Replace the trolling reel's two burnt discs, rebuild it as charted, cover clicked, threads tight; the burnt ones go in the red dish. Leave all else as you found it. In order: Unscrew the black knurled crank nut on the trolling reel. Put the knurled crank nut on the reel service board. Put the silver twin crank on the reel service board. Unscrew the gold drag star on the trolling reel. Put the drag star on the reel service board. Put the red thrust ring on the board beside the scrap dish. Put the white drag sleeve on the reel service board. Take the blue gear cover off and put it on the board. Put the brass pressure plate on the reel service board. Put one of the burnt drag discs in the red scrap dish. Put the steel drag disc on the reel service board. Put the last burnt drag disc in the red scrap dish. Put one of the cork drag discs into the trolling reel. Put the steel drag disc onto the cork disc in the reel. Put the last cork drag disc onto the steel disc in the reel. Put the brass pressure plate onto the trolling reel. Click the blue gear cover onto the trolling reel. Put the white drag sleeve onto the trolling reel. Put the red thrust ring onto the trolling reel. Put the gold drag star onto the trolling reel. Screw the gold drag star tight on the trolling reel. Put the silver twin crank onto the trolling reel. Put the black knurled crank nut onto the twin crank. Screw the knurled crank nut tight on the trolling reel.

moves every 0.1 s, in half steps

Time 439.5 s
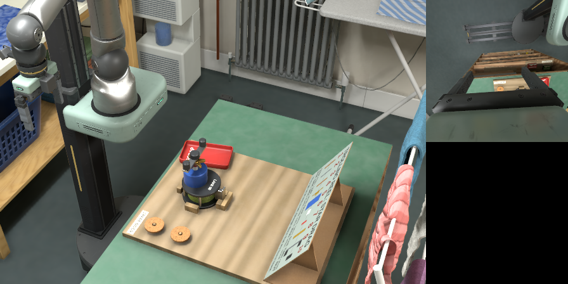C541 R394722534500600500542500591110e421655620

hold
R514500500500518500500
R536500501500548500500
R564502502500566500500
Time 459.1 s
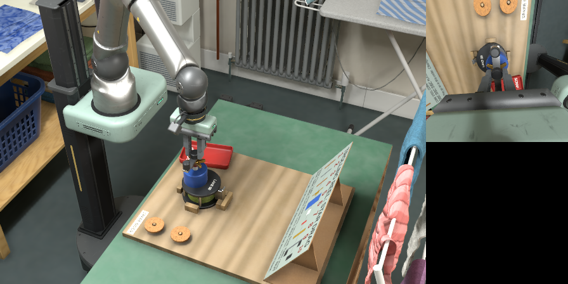C541 R486758534500600500405500530024e439662602

R500500500500400500500
R500500500500438500500
R500500500500478500500
hold
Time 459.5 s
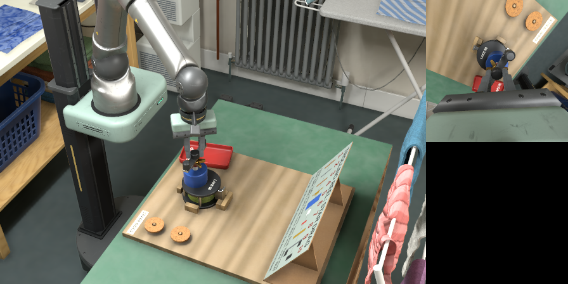C541 R486758534500600500402500482024e437663601

hold
R500500500500500500512
hold
hold
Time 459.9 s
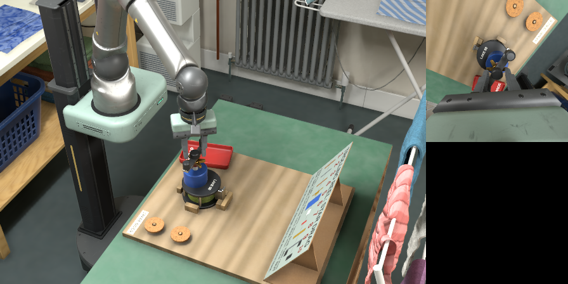C541 R486758534500600500402500482036e437663601

hold
R500500500500508500500
R500500500500548500500
R500500500500588500500
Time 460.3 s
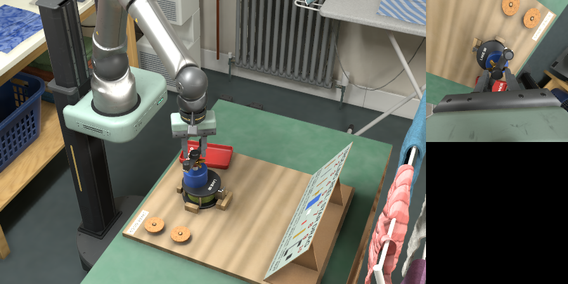C541 R486758534500600500400500498036e438663602

R502500500500604500500
R500500500500608500500
R500500500500610500500
R500500500500610500500
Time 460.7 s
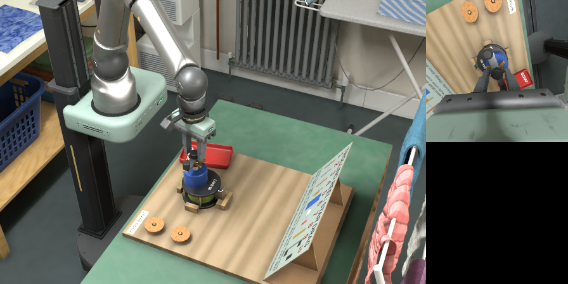C541 R486758535500600500430500571036e440662604

R500500500500610500500
R500500500500610500500
R500500500500610500500
R500500500502608500500
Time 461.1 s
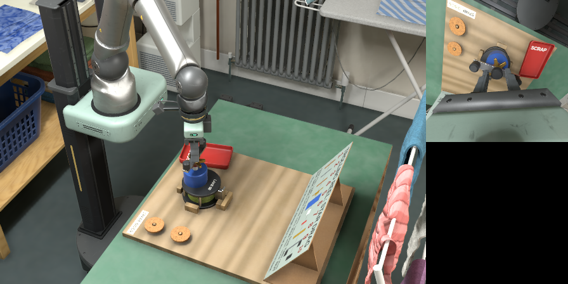C541 R486757535500600500507500600036e443662605

R500500500502608500500
R500500500500610500500
R500500500500610500500
R500500500500610500500
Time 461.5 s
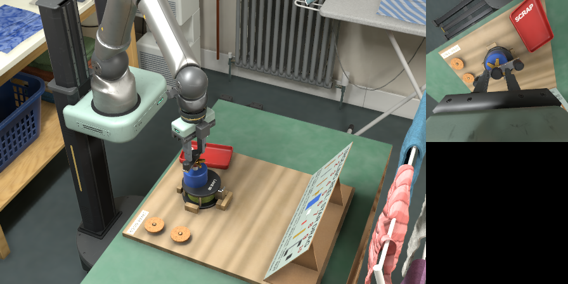C541 R486757535500600500579500562036e446663607

R500500500500608500500e523504513
R500500500500608500500
R502500500500608500500
R500500500500610500500
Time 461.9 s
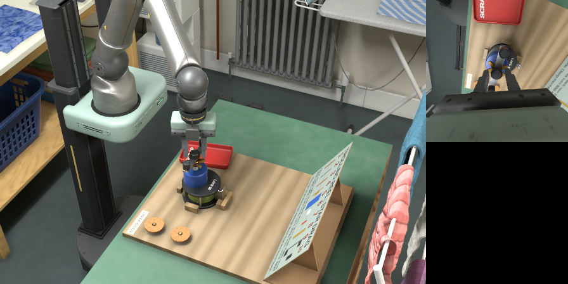C541 R486757534500600500599500483036e450664610

R500500500500610500500
R500500500500608500500
R500500500500608500500
R500500500500602500500
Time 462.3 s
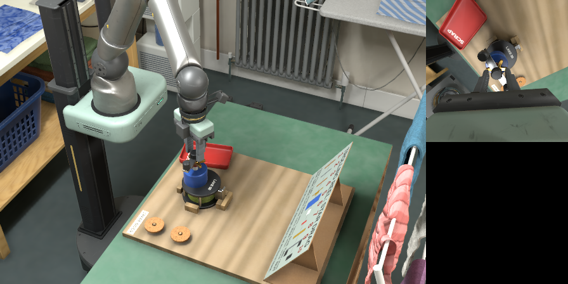C541 R486757535500600500554500416036e454665612

R500500500500564500500
hold
hold
hold
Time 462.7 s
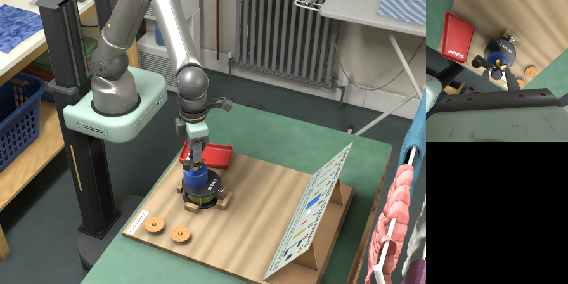C541 R487757535500600500528500404036e456665613

R500500500500500500464
hold
hold
hold
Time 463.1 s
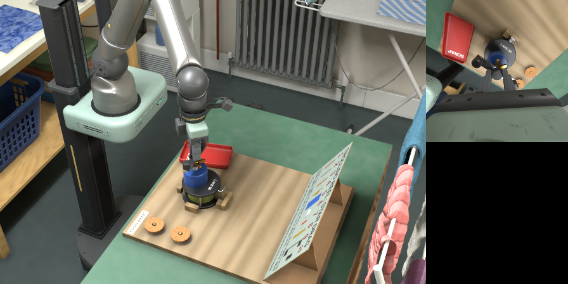C541 R486757535500600500528500404024e456665613

R500500500500492500500
R500500500500454500500
R500500500500412500500
R500500500500394500500
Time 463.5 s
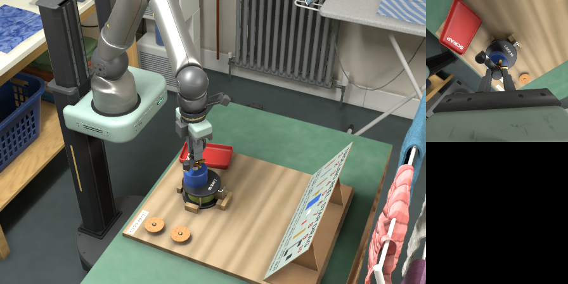C541 R486757535500600500559500419024e454664612

R500500498500390500500
R500500498500390500500
R500500498500392500500
R500500498500392500500
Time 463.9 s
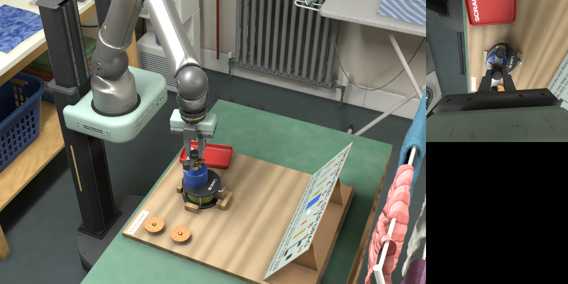C541 R486757535500600500599500490024e450663609

R500500498500392500500
R500500498500390500500
R500500498500390500500
R502500498500390500500
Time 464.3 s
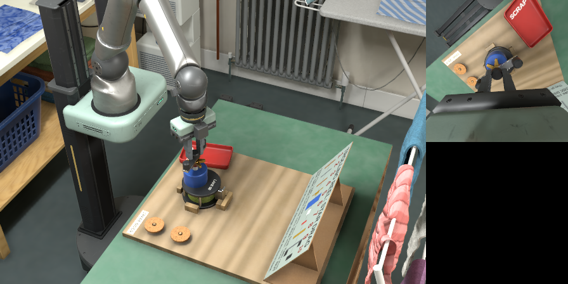C541 R486757535500600500574500567024e446663607

R502502498500392500500
R502502498500392500500
R502500500500390500500
R502500500498390500500
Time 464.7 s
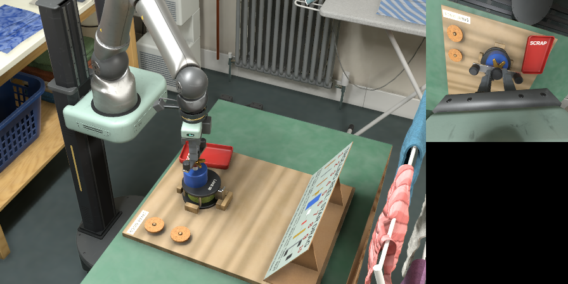C541 R486757534500600500500500600024e443663605

R502500500498390500500
R502500500500392500500
R502502500502392500500
R502500500500390498500
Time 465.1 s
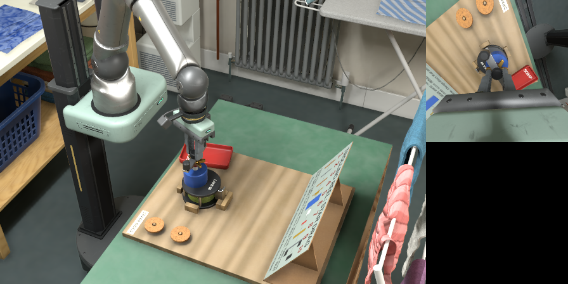C541 R486757534500600500426500567024e440663603

R500500500500390498500
R500500500500390500500
R500500500500398500500
R500498500500438500500
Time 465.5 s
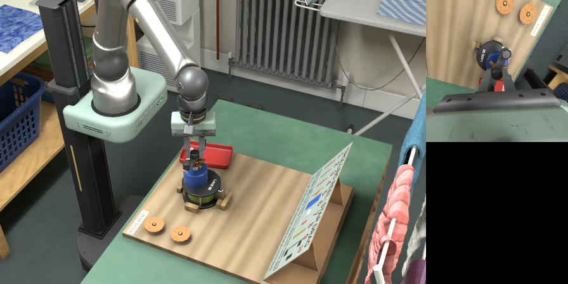C541 R486757534500600500400500491024e437663601

R500496500500480500500
hold
R500498502500500500500
hold
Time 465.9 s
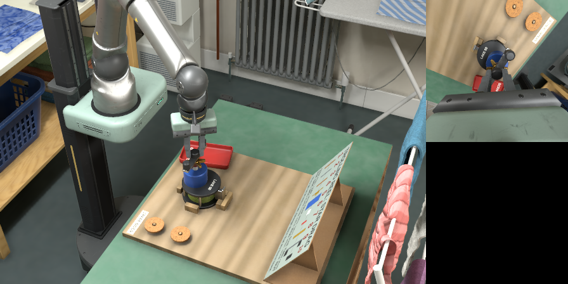C541 R486757534500600500402500482024e437662602

R500500500
R500498500500502500500
R502482498500508500500
R505466495500518500500
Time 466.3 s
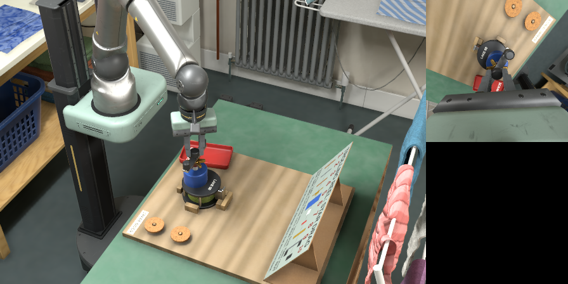C541 R487755534500600500401500485024e437662602

R519468476500538500500
R534484456500554500500
R548508442500558500500
R553528436500560500500
